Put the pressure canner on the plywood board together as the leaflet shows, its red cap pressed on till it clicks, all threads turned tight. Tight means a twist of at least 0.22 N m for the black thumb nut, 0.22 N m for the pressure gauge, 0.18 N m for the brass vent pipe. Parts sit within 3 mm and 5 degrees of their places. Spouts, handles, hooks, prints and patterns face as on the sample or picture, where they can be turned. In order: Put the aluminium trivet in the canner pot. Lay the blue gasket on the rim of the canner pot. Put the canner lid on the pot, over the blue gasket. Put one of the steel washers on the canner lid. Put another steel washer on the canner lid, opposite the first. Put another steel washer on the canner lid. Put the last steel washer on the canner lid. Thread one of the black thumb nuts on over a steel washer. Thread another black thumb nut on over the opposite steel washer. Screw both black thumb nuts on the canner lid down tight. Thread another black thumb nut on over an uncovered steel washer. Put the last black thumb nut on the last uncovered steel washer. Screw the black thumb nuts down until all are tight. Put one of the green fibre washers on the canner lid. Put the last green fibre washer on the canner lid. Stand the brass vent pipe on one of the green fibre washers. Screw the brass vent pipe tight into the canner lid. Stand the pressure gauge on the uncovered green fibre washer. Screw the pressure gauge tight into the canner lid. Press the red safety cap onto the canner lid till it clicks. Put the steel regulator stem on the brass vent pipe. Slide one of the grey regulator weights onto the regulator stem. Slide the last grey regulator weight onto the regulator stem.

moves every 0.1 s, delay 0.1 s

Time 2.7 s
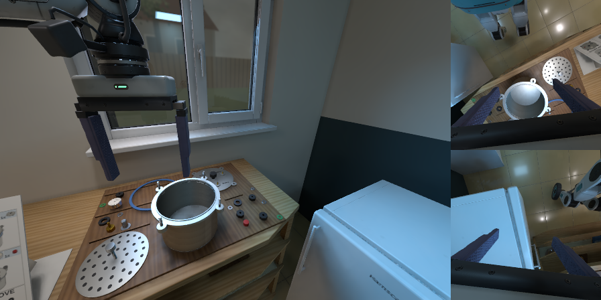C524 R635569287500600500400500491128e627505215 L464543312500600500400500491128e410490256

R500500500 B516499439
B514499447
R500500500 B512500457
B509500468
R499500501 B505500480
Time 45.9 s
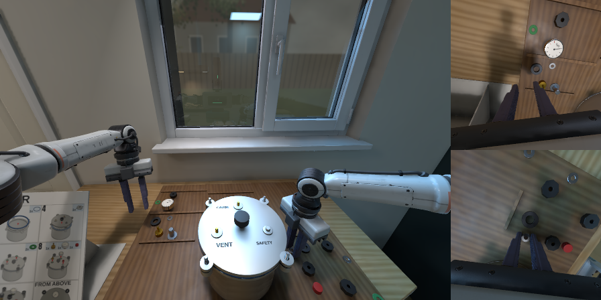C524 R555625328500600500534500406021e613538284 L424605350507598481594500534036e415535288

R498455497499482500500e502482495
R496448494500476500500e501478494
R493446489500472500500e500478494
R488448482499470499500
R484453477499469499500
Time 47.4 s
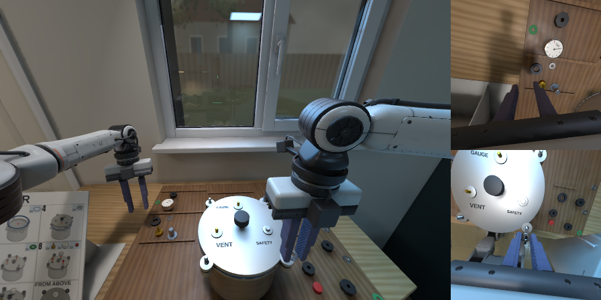C524 R535581297500600500600500508021e608519283 L424604350507598481594500534036e415535288

R500500500
hold
hold
R500501504
R500501507
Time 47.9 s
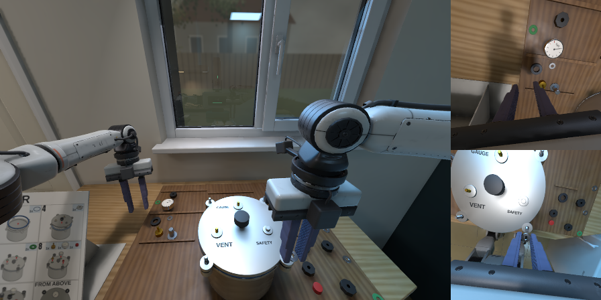C524 R535581297500600500600500509021e608520283 L424604350507598481594500534036e415535288

R500501508501500500500e499498500
R499502508e499498500
R499504505
R500507501
R500508500
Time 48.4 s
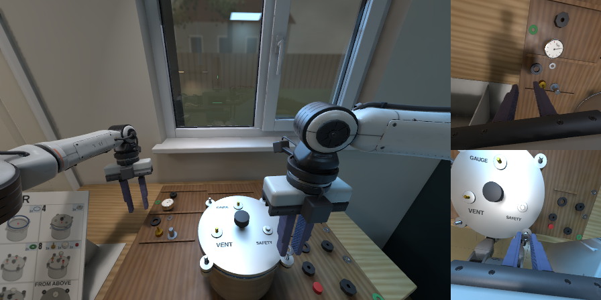C524 R534583300500600501600500509021e607520283 L424604350507598481594500534036e415535288

R500508500
hold
hold
hold
R500504500
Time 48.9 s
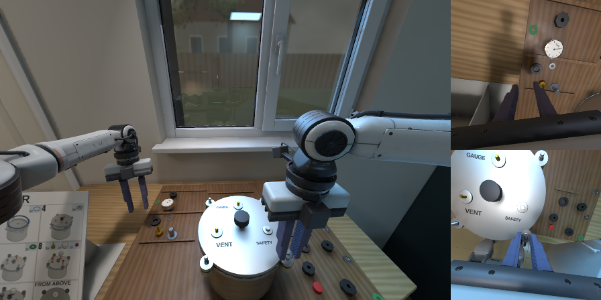C524 R534585300500600501600500509021e608521284 L424604350507598481594500534036e415535288

R500507500
R500508500
R500507500500500500515
R500504500
hold
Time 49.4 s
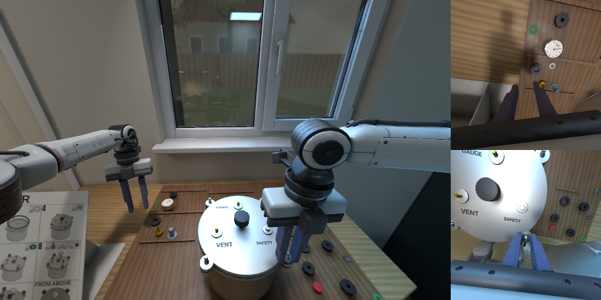C524 R534589300500600500600500509021e608522284 L424604350507598481594500534036e415535288

hold
hold
hold
R500499500
R500492500
R500483500
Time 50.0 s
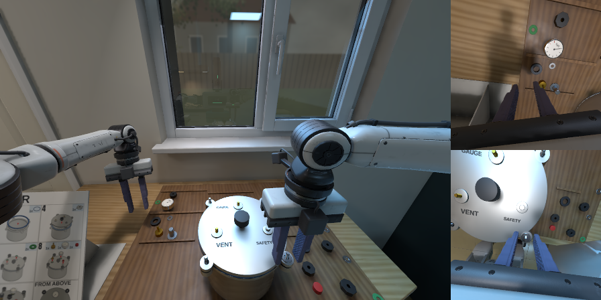C524 R535588300500600501600500509036e608523284 L424604350507598481594500534036e415535288

R500472500e497486496
R500465501500501500500e498483494
R502474502500505500500
R507489505500509500500
R518505513500512500500
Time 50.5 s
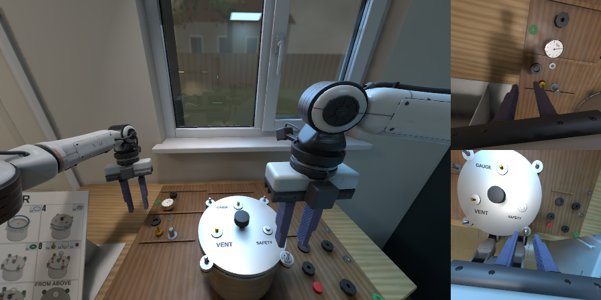C524 R535575301500600501600500505036e607517282 L424604350507598481594500534036e415535288

R528518521500515500500
R535526528500514500500
R539529531500512500500e520518488
R540530531500511500500
R540530531500509500500
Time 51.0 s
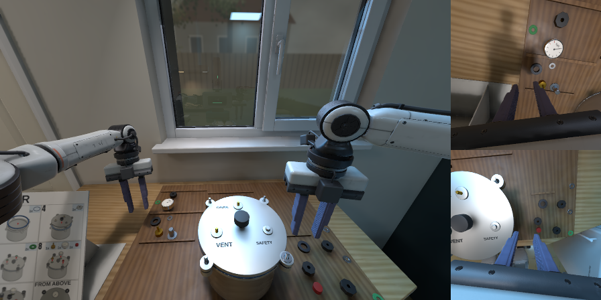C524 R553586315500600500598500478036e618526276 L424604350507598481594500534036e415535288

R540531531501508499500
R540531531501508499500
R539530532501508500500
R540530531501508500500e502509500
R540531531501509499500
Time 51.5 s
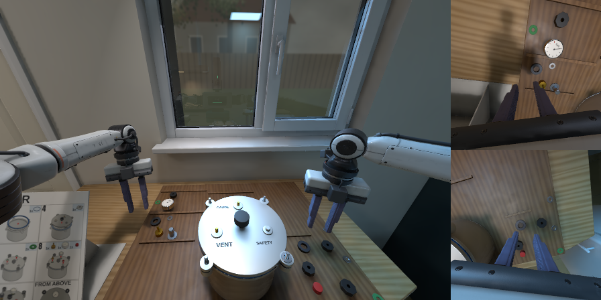C524 R573602330500600500593500464036e622534274 L424604350507598481594500534036e415535288

R539530531501511499500
R535529529501513500500
R530525525501515500500
R519516517501514499500
R508508509501510499500
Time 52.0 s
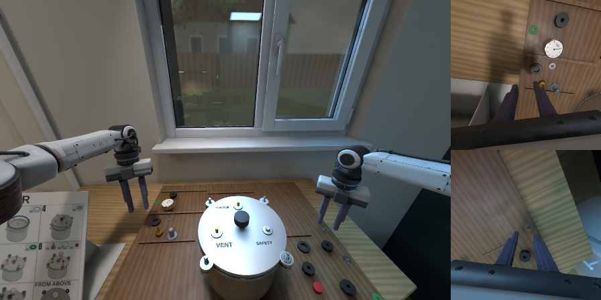C524 R594618346500600500582500443036e620540277 L424605350507598481594500534036e415535288

R502502504501505500500
hold
R499500500
hold
hold
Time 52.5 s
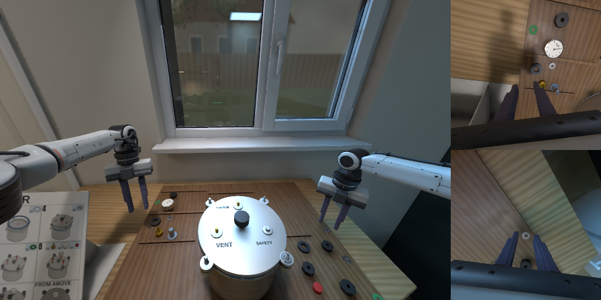C524 R596620348500600500577500436036e619541278 L424605350507598481594500534036e415535288

hold
R500504499
R500509498500501500500
R499513497
R499514498
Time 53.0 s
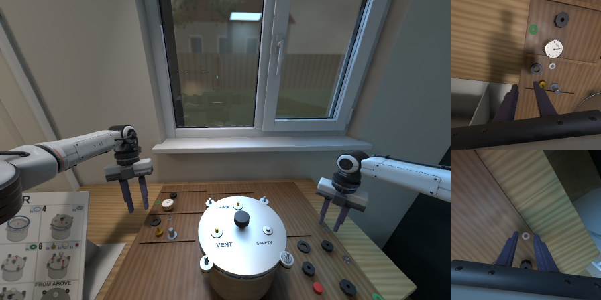C524 R596623348500600500576500435036e620542278 L424605350507598481594500534036e415535288

R499511499
R499508499e498500503
hold
R500501500
hold
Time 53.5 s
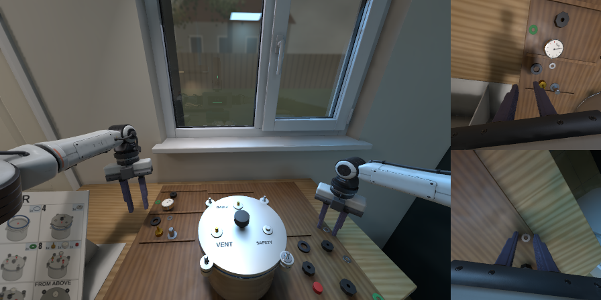C524 R595627347500600500576500435036e620543278 L424604350507598481594500534036e415535288

R500501500500500500464
hold
hold
hold
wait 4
R501493500
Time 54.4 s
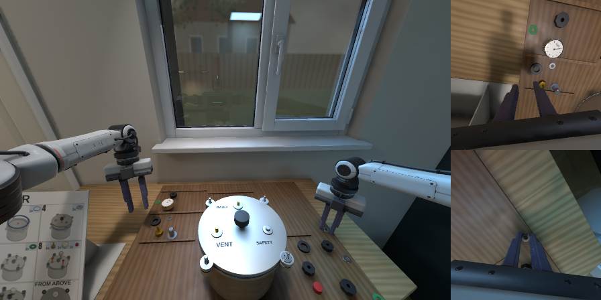C524 R595627347500600500576500435020e620543278 L424604350507598481594500534036e415535288

R501483500
R500467500
R499454500
R499447500499500500500e499481498
R500445500e496478501
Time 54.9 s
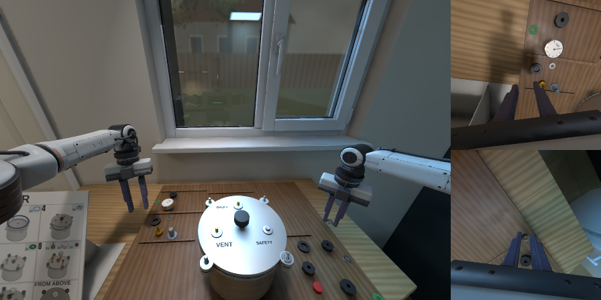C524 R595613347500600501576500435020e621539276 L424604350507598481594500534036e415535288

R500451500
R499460500500499500500
R492472500500494500500
R482483499500488500500
R466489498500486499500
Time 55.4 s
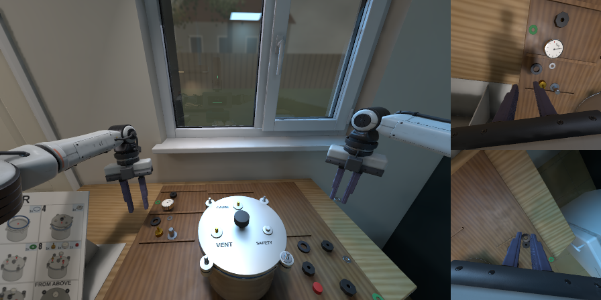C524 R594589347500600500579500438020e619530277 L424604350507598481594500534036e415535288

R452489497500486500500e485491513
R445491495499488500500e481489515
R443493495500490500500e479491516
R442495495500491501500e476492517
R442495496500492501500e473493518
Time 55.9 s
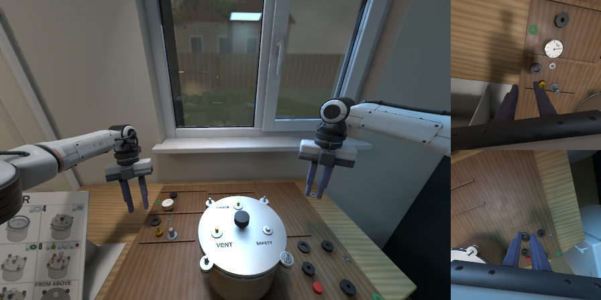C524 R568584345501600500591499459020e610525284 L424605350507598481594500534036e415535288

R442495496500493501500e470493518
R442496496500494500500e467493517
R442496496500494500500e464494516
R442497495500493501500e462495515
R442497495500492501500e459495513
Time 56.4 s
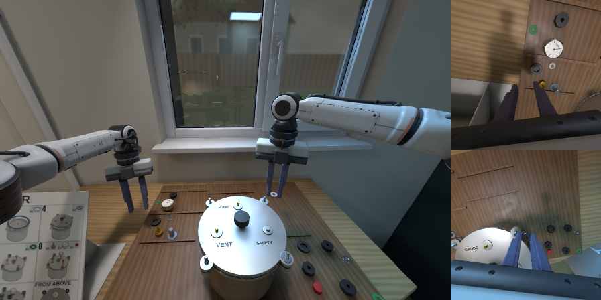C524 R532581342501600500596499474020e587521295 L424604350507598481594500534036e415535288

R442497496500492501500
R442498496501492500500
R443499496501490500500
R448500496500488501500e455499502
R455501497500487501500
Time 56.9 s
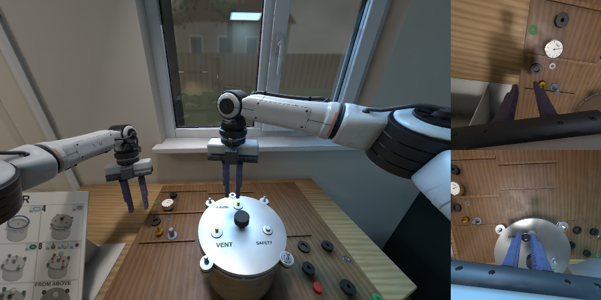C524 R503580340501600500599499489020e565521300 L424604350507598481594500534036e415535288

R471502498501488501500
R486504499501490501500
R495502500
R499501500500499500500
hold
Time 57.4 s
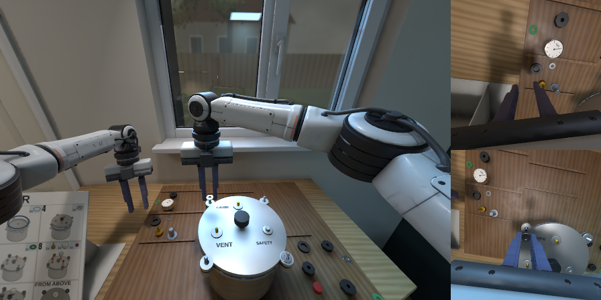C524 R489581339500600501600500508020e553521299 L424604350507598481594500534036e415535288

hold
hold
R500500503
R499501506
R499502507
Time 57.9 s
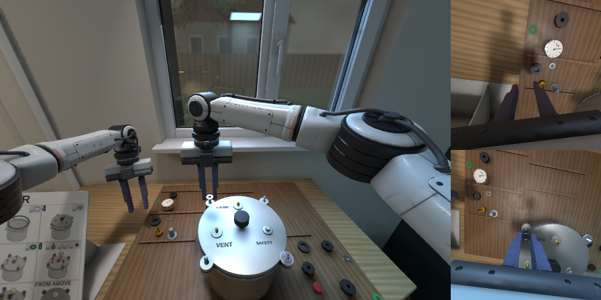C524 R489581340500600500600500508020e552522299 L424605350507598481594500534036e415535288

R500503507
R500505505
R499507502
R499507500
R500507500
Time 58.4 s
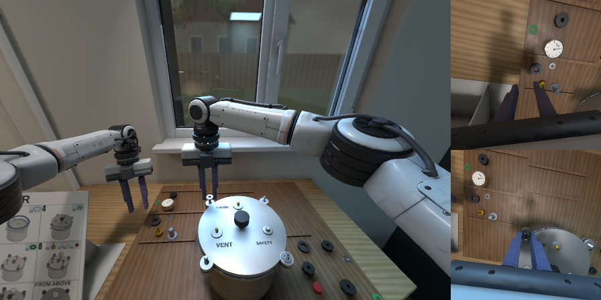C524 R488584342500600500600500508020e550524300 L424605350507598481594500534036e415535288

hold
R500502500
hold
hold
R500503500
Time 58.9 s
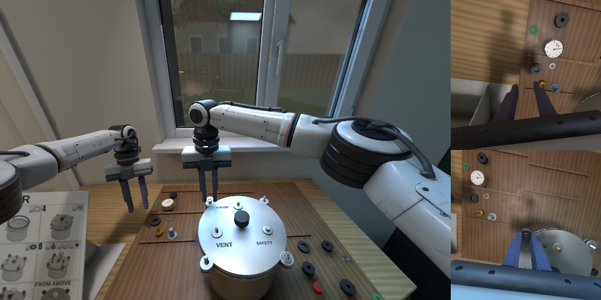C524 R489585342500600501600500508020e551525300 L424605350507598481594500534036e415535288

R500506500
R500508500
R500507500500499500516
R500504500
R501501500500500500500
